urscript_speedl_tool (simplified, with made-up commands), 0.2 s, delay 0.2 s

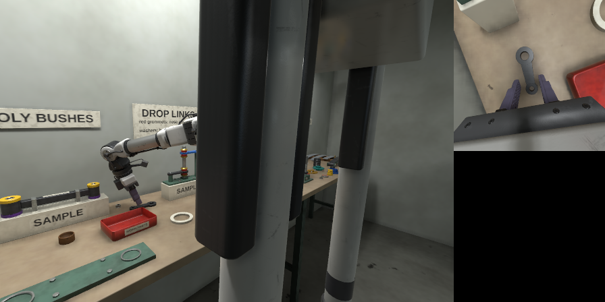R -363 342 832, 27 94 21, 62 -1 -79, 38. Base. Camera 1119, 0 15 99, 100 -2 0

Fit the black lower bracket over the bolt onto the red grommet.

speedl(in_tool([-0.003, 0.000, 0.014, 0.00, 0.00, 0.00]), a=5)
rq_move(167)
set_base([0.000, 0.000, 0.00])
